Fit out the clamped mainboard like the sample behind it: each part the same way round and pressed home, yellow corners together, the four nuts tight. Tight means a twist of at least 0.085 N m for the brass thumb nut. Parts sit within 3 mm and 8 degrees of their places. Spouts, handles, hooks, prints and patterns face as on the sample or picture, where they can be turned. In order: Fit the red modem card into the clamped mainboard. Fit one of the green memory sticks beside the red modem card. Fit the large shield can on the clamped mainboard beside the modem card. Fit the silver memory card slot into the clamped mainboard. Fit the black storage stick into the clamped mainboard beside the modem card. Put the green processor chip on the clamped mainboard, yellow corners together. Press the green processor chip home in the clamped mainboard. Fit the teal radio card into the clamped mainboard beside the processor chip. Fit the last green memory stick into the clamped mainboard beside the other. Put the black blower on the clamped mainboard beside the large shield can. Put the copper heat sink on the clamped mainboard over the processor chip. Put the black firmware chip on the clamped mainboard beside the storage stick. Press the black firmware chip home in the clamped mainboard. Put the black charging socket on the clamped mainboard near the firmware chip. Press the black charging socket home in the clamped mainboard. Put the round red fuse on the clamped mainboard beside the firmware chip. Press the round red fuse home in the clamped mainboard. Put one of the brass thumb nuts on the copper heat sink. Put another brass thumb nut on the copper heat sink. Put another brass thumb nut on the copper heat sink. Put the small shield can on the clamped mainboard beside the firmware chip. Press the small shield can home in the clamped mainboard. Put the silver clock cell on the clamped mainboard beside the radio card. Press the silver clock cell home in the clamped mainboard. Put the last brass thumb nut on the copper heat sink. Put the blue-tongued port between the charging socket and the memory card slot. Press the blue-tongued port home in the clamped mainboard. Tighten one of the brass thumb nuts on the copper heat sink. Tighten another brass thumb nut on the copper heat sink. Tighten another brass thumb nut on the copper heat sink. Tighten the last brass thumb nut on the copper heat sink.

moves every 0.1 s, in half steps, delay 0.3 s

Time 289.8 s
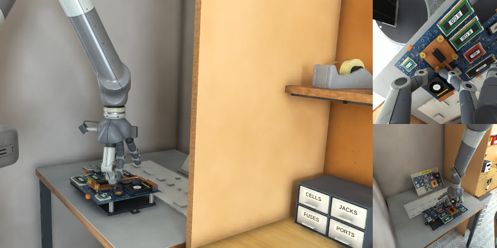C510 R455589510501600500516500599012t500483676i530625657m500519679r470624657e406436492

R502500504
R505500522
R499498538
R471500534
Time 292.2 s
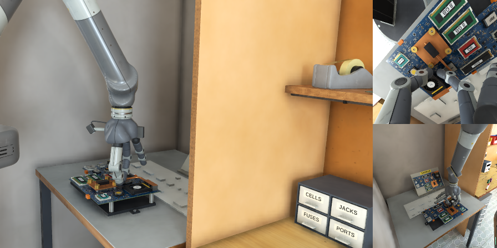C510 R456590515501600500516500599008t500483676i530625657m500514678r470624657e405437495

R556498479
R552492486
R520490494m500495499
R502488501m500499499
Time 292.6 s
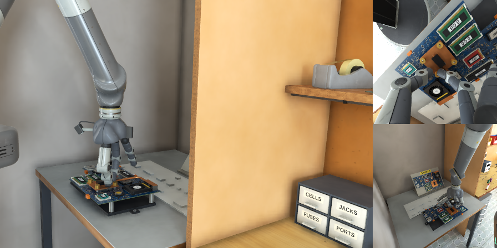C510 R450589511500600500516500599011t500484676i530625657m500518679r470624657e404435492

R497494501
hold
hold
R490494508500456500500t500504500m500497501
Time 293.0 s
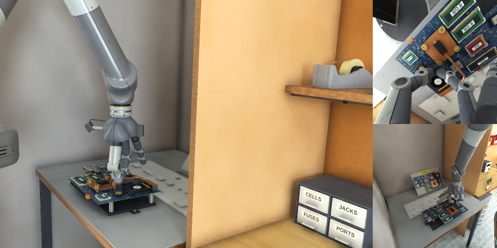C510 R457587509500600500516500599007t500484676i530625657m500514678r470624657e406435491

R480492516500412500500t500505500m500496501
R479498517500398500500t500505500m500496500e504492483
R480504516500404500500t500505500m500494500
R488508511500442500500t500502499i500499500m500495498r500499501
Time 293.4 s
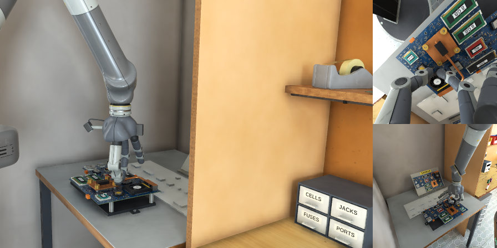C510 R456587510500600500503500600007t500484676i530625657m500514678r470624657e406435490

R496508502500482500500t500503499i500496503m500494498r500495505
R501512498t500504499i500495504m500494498r500493506
R500516500t500504499i500497502m500495498r500493506
R500520500i500501500
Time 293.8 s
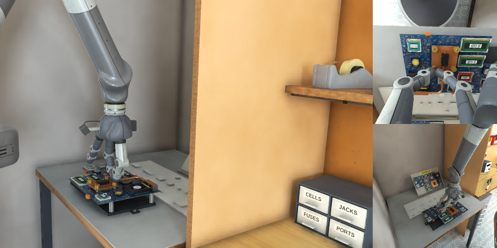C510 R452587513500600500442500581000t500489676i530624657m500510679r470624657e408434487

R500528500499508502500i500502498r500495504
R500528500499546502500i500503498
R500528500499586502500i500499500
R499528502500606500500i500496503
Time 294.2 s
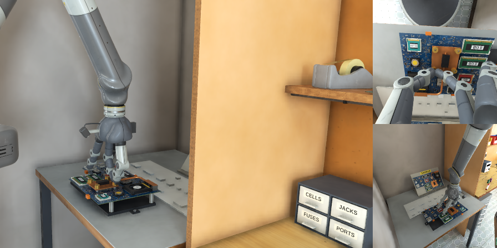C510 R452589513501600500442500581000t500490675i530615665m500509677r470617663e409435488

R497528501500610500500i500497502e485522545
R497526501501610503500i500496503e483524548
R494526501501610503500e485524545
R493526503499608502500e485522545
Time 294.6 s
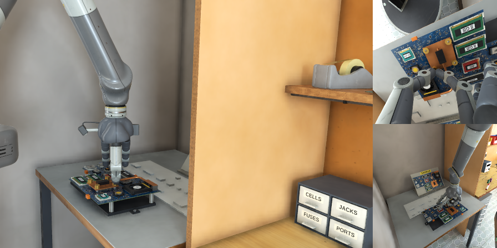C510 R453589513501600500491500600000t500491674i530615665m500510677r470614666e406436492

R492524505500608500500e482524546
R493524507502610501500e480526546
R493524510502610501500
R497524512501610498500
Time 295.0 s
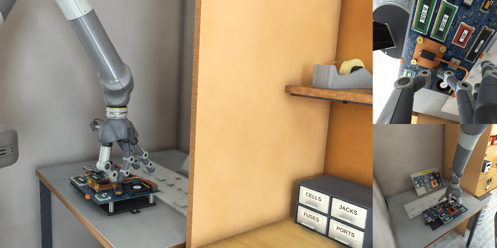C510 R454589512500600499566500575000t500493673i530611668m500511678r470614666e400439500

R499524513501602498500
R501522517501564498500
R507522519501524498500
hold
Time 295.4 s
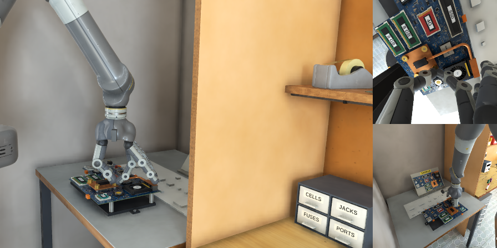C510 R453590510499600499600501502000t500494673i530611668m500510678r470614666e393443507

hold
R509508520t500492504i500501499m500501500r500501499
R509496520t500467508i500506495m500526504r500505496
R507490519t500448507i500512491m500556503r500510492
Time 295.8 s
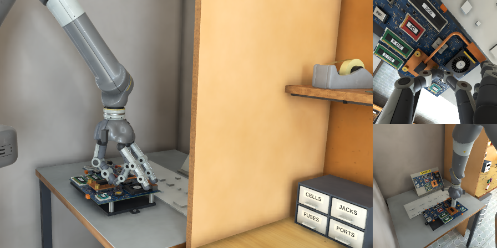C510 R452590510499600500597501474000t500494673i530611668m500510678r470614666e391444510

R500488507t500435502i500513490m500562499r500510491
R493480503t500437497r500507494
R491470503t500440490
R497450505t500476495r500504496
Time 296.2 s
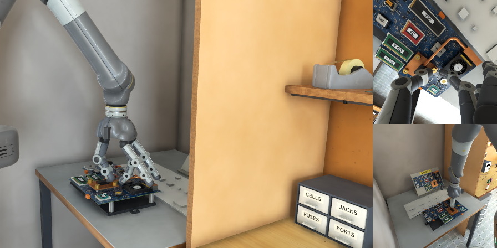C510 R454588512500600500597500475027t500480677i530616664m500531682r470618663e390444510

R497432512t500495499e457474467
R488420533t500505502e447476468
R481420555t500506502r500504496
R476440573
